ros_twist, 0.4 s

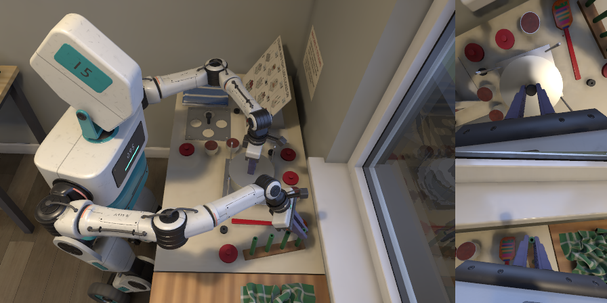R 719 -2 111, 57 0 -82, 0 -100 0, 14. L 502 211 108, 0 0 -100, 0 -100 0, 27. Base. Camera 558 -571 1172, -12 61 -78, 97 25 5

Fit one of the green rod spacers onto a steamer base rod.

right_twist: {linear: {x: 0.000, y: 0.000, z: 0.000}, angular: {x: 0.00, y: 0.00, z: 0.00}}
right_gripper: {position: 0.000}
left_twist: {linear: {x: -0.002, y: 0.001, z: -0.002}, angular: {x: 0.00, y: 0.00, z: 0.00}}
left_gripper: {position: 0.042}
cmd_vel: {linear: {x: 0.000, y: 0.000}, angular: {z: 0.000}}
